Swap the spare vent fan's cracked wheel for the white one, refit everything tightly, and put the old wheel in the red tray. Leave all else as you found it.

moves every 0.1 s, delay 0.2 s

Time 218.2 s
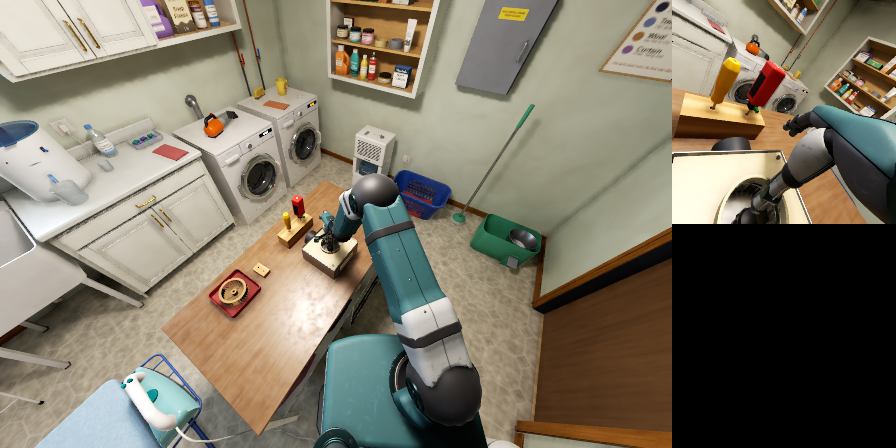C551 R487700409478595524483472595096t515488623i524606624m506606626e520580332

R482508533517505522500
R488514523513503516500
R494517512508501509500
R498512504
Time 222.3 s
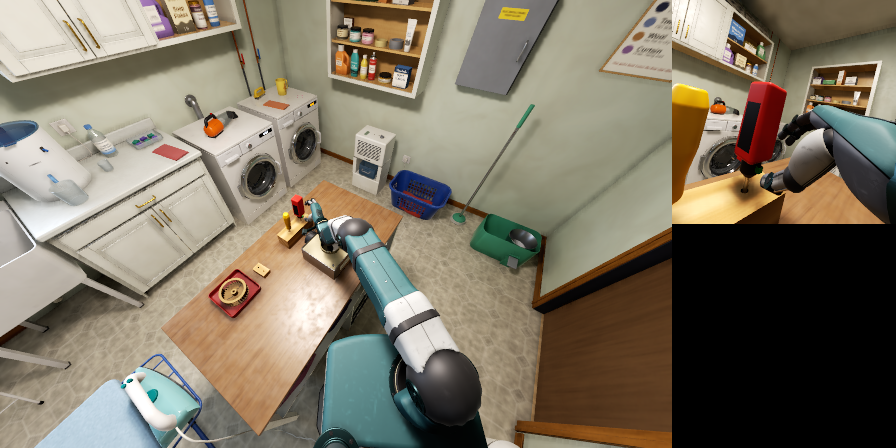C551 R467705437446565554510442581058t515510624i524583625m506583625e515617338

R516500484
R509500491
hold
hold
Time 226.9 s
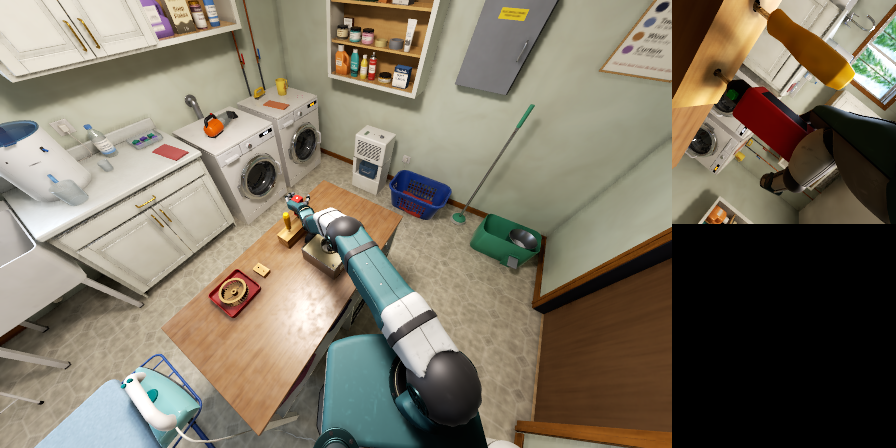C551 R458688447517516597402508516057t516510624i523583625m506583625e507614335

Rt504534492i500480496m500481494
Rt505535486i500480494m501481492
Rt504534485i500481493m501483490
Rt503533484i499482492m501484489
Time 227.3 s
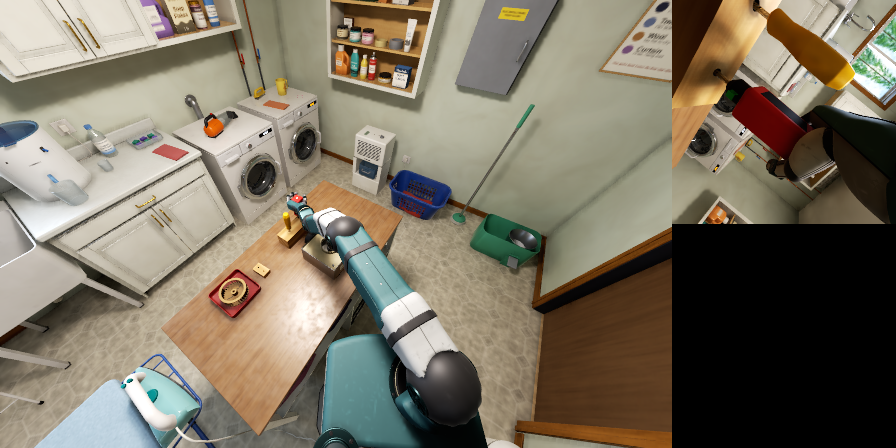C551 R458688447517516597402508516015t518534623i522565623m504562621e507614335

Rt502532484i498482492m501485488
Rt502532483i497483491m501487487
Rt502532483i496484491m500488486
hold
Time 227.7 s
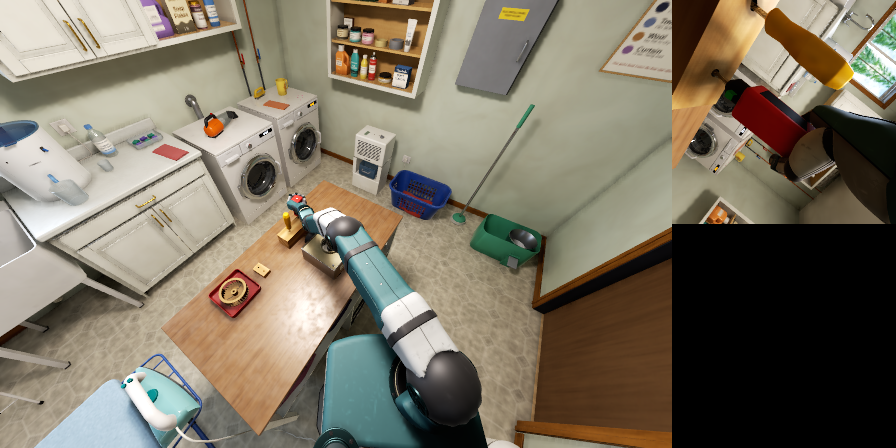C551 R458688447517516597402507516000t518537621i524559619m505544609e507614335

Ri497485490m500490486
Ri499485489m500490485
Ri499487491m499491485
R500493500i499490494m499491485
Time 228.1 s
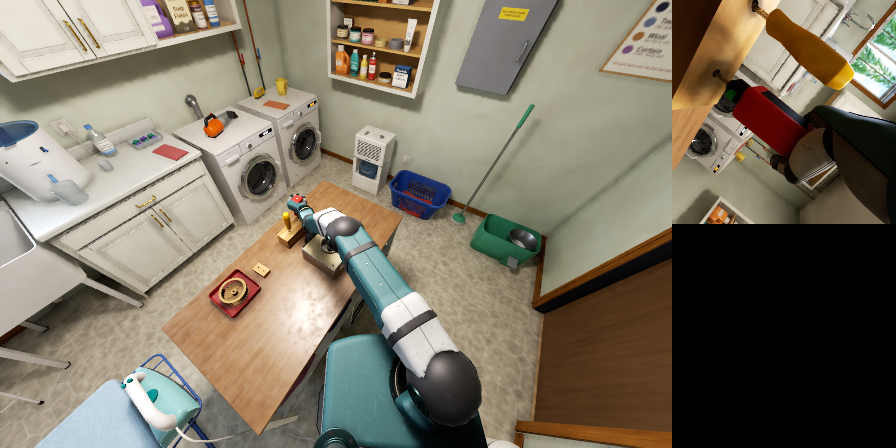C551 R458688447517516597402508516000t517537620i521552612m505538600e507614335

R501481501i498491496m499491485
R501467501i498492497
R501458500
R501453500
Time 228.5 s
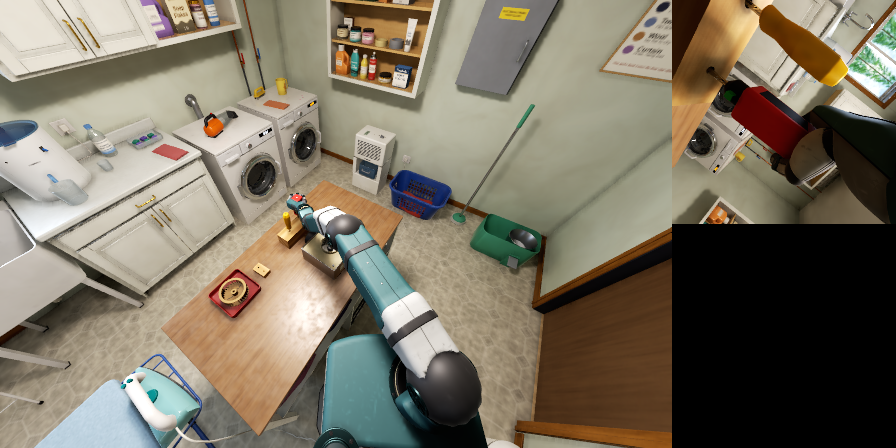C551 R458683447517516597402507516000t519538619i521549610m505538598e508607334

R501452500
R506458492
R515470478
R524482466500501500500
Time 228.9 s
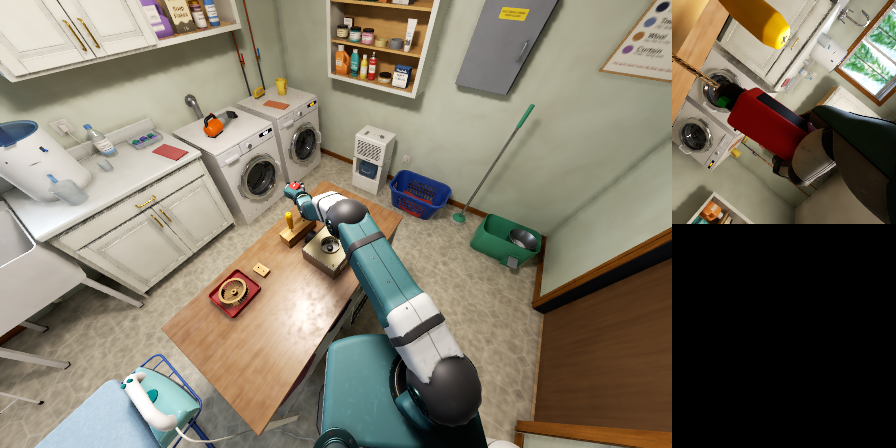C551 R458664447517515597402508516000t515539618i524548610m505539598e509590331

R530492460
R532499457500501500500
R532501456500502500500
R533501457
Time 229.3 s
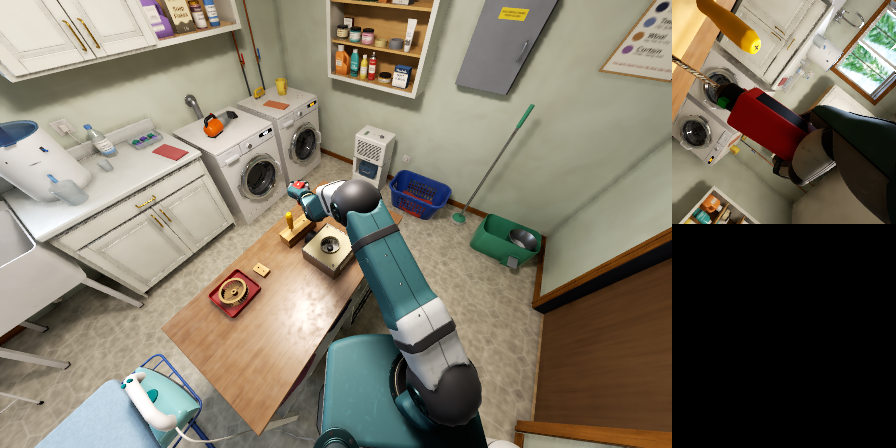C551 R468658432518515597402508517000t515539618i524548610m505539598e513574326

R534501457500502501500
R534501456500502501500
R534501456500502500500
R533502457500502500500
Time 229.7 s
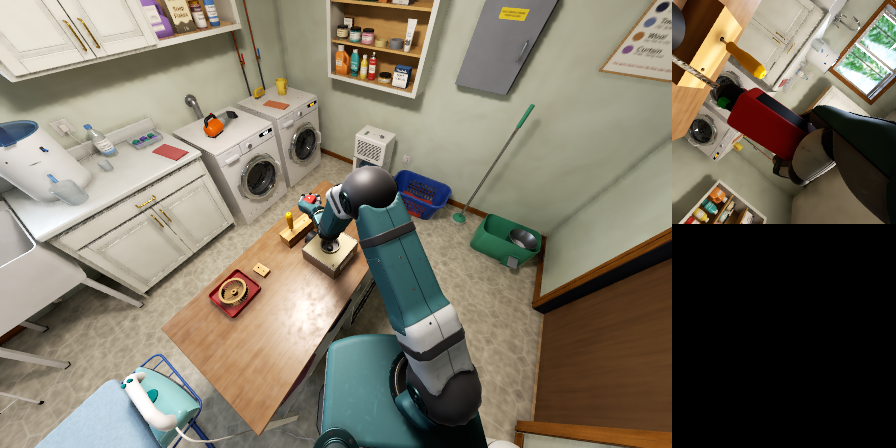C551 R482658412520515597402507519000t515539618i524548610m505539598e517564320

R533502457500502500500
R533502458500503500500
R532502459
R527505466500502500500
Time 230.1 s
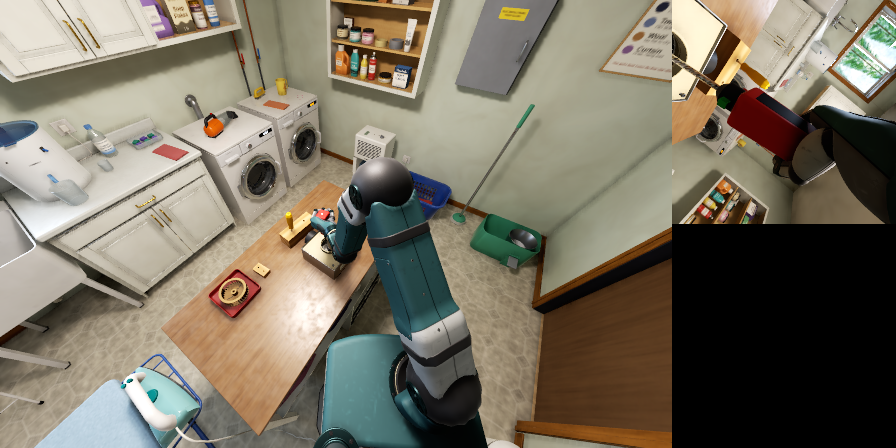C551 R495659392522515596403508521000t515539618i524548610m505539598e521558317

R519509477500502500500
R511510488
R505506496
hold
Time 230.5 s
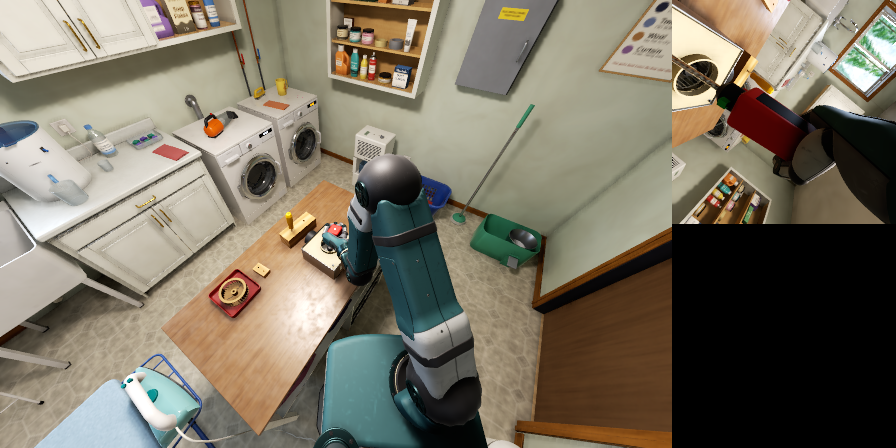C551 R505662379525515596403508524000t515539618i524548610m505539598e522560319

hold
hold
hold
R495502500500500504500
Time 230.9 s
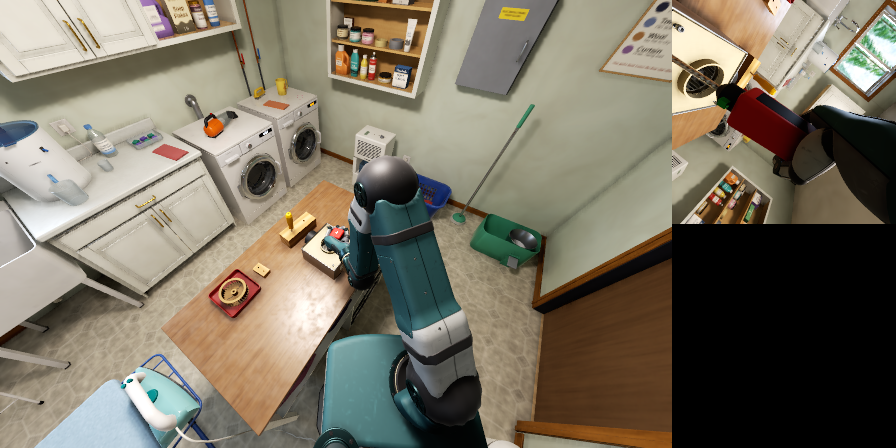C551 R506662379525514596403508524000t515539618i524548610m505539598e522560319

R491505499501499508500
R489506499501499509500
R490506500501499508500
R494503500
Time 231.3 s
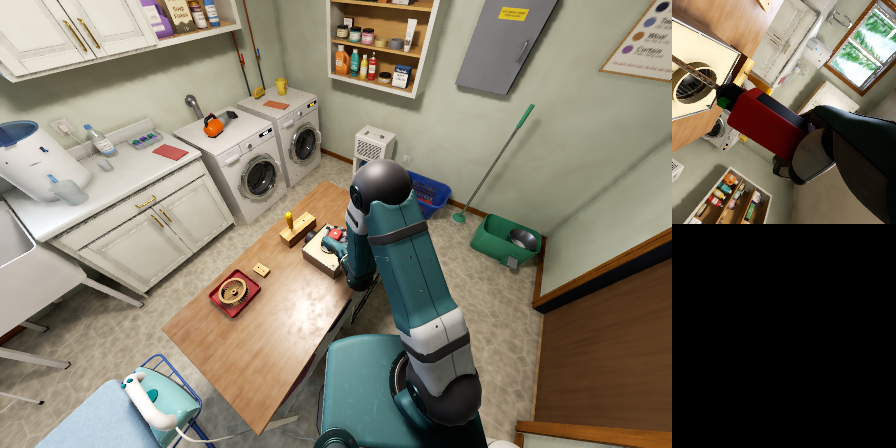C551 R503664379523515596403498524000t515539618i524548610m505539598e519564321

hold
hold
R500501499
R499503499
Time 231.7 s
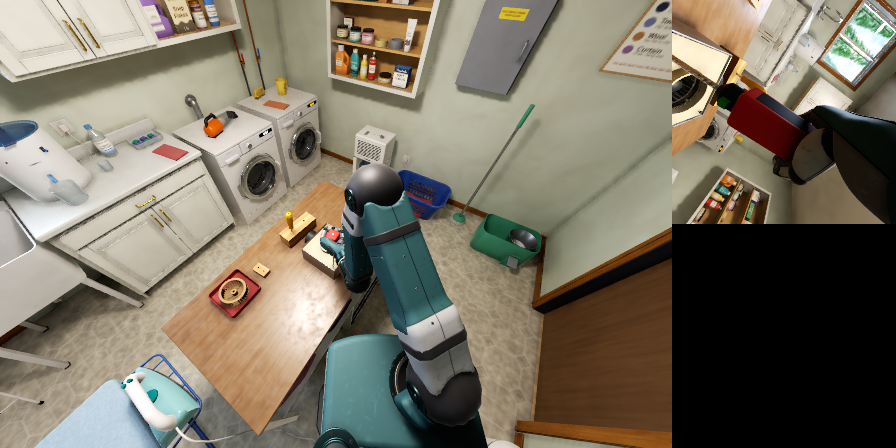C551 R501665379522515596403494523000t515539618i524548610m505539598e518566323

R499504500
R500504500
hold
R501502499500500500500
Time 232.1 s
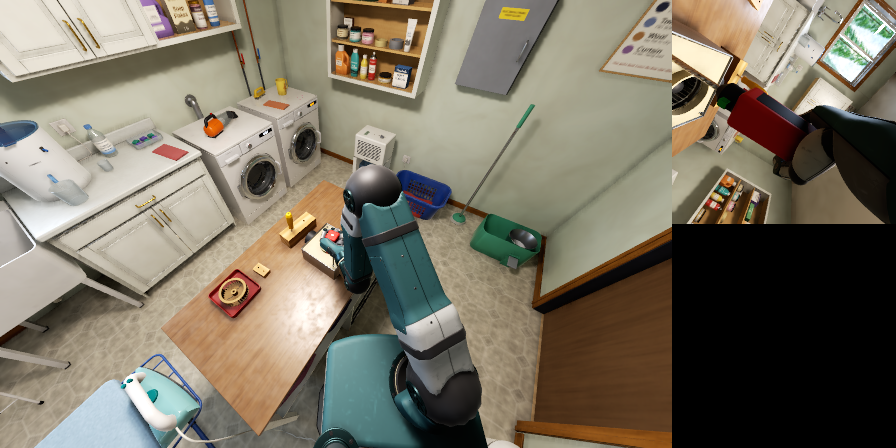C551 R501666379522515596403494523000t514539618i524548610m505539598e518567323

hold
R500502500
hold
hold
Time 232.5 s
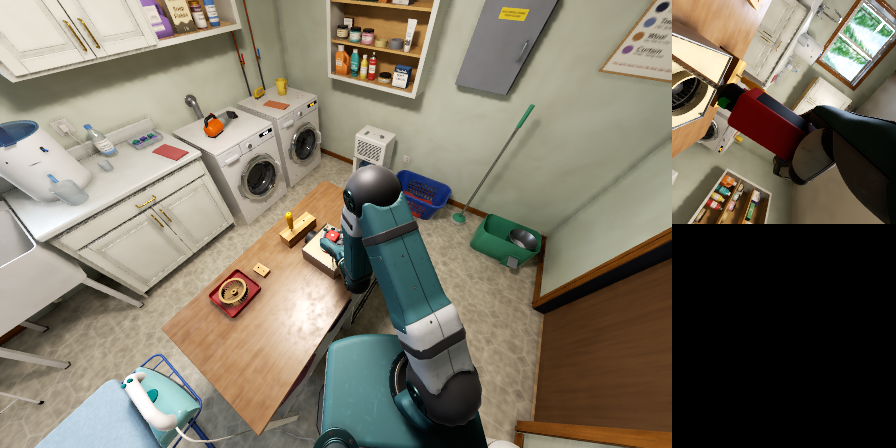C551 R501666379522516596403493523000t514539618i524548610m505539598e518567324

hold
hold
hold
hold
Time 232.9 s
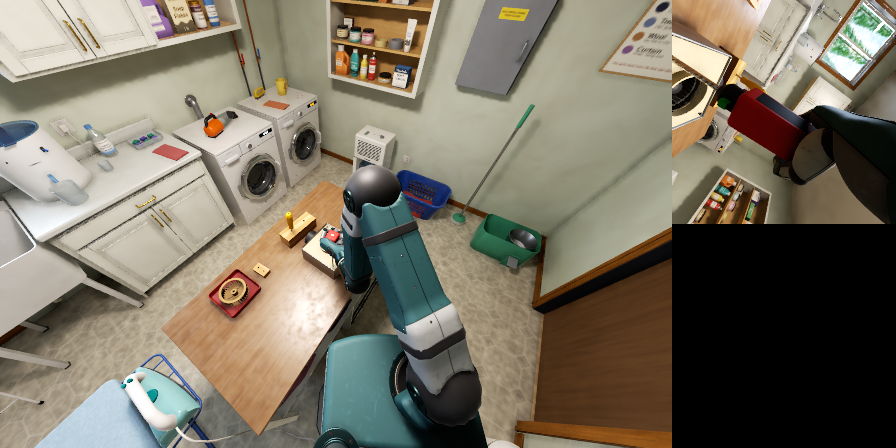C551 R501666379522515596403493523000t515539618i524548610m505539598e517568324

hold
hold
hold
hold
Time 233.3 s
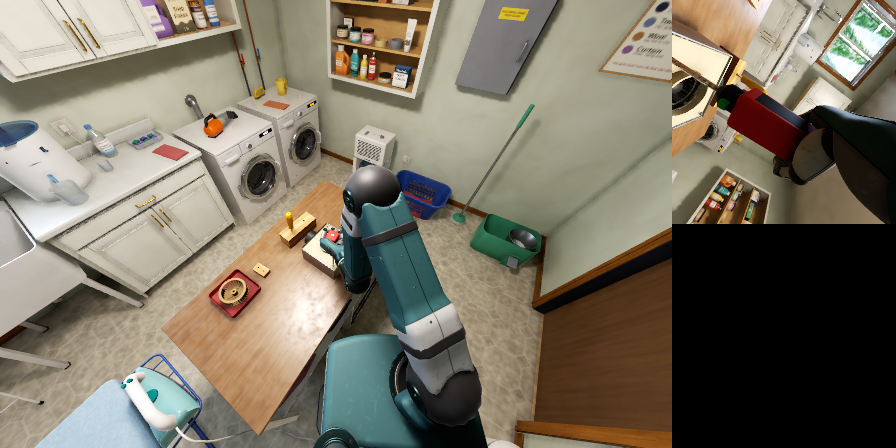C551 R501667379522515597403494523000t514539618i524548610m505539598e517568324

hold
hold
hold
hold
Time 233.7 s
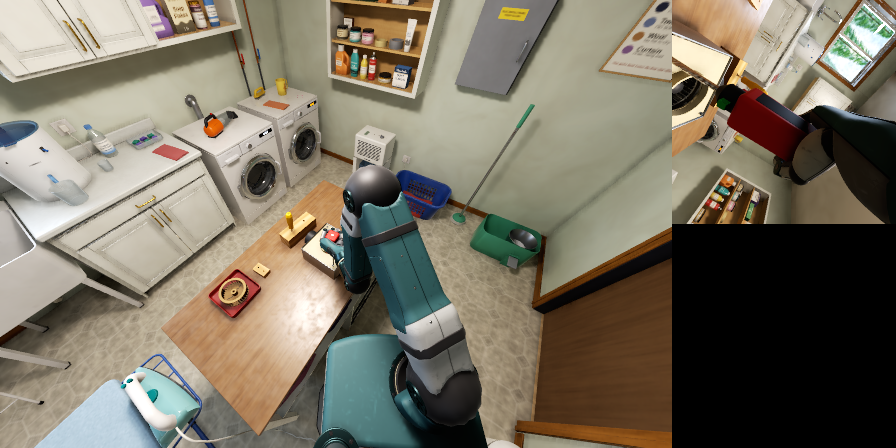C551 R501667379522515596403494523000t514539618i524548610m505539598e517568324

hold
hold
hold
hold
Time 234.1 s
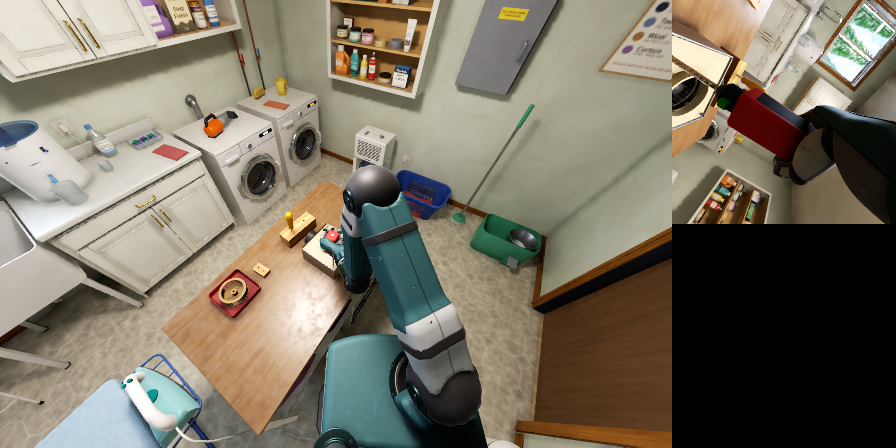C551 R501667379521515596403494523000t514539618i524548610m505539598e517568324

hold
hold
hold
hold
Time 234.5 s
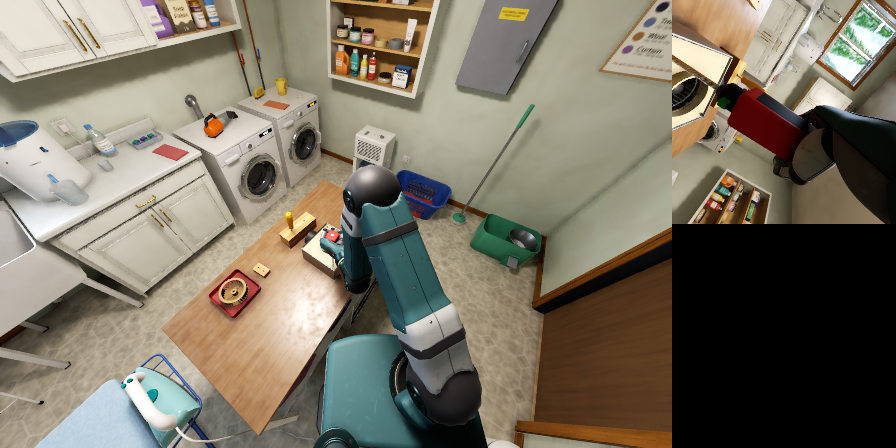C551 R501667379521515596403494523000t514539618i524548610m505539598e517568324

hold
hold
hold
hold
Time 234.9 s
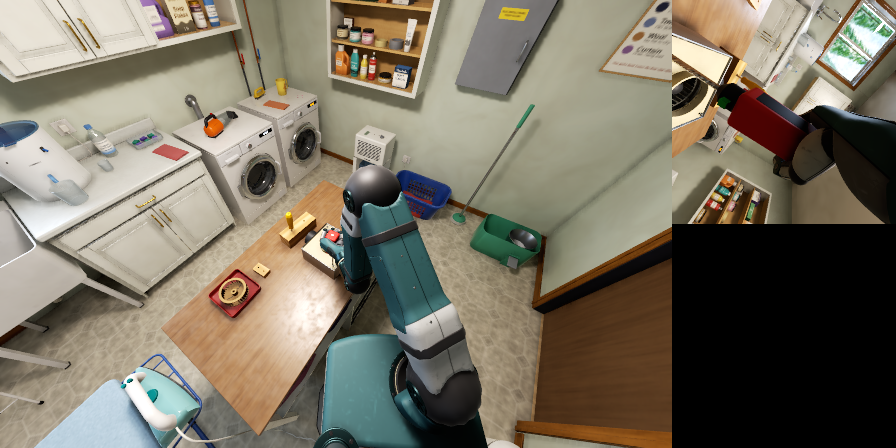C551 R501667379521515596403493523000t515539618i524548610m505539598e517568324

hold
hold
hold
hold
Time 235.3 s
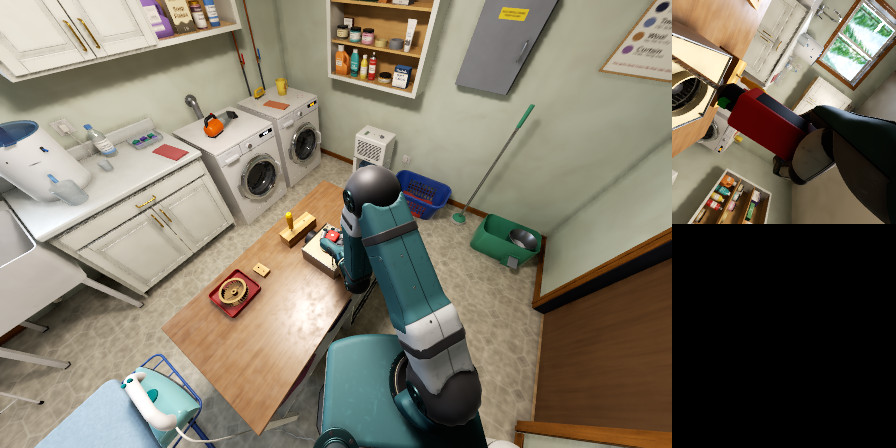C551 R501667379522515596403493523000t515539618i524548610m505539598e517568324

hold
hold
hold
hold
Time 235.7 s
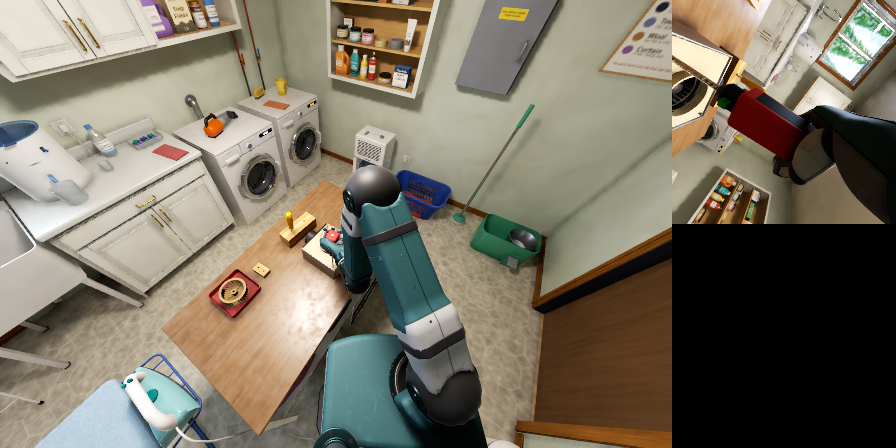C551 R501667379522515596403493523000t515539618i524548610m505539598e517568324

hold
hold
hold
hold
